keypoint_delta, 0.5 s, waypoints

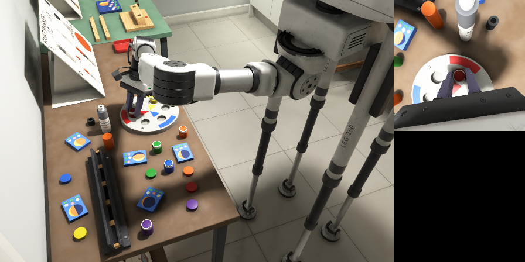R -218 738 859, -22 92 -31, -81 0 58, 28. Base. Camera 1534, 0 70 72, 100 -1 0

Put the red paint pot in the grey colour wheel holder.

R500502500517500488484500512 B500500500
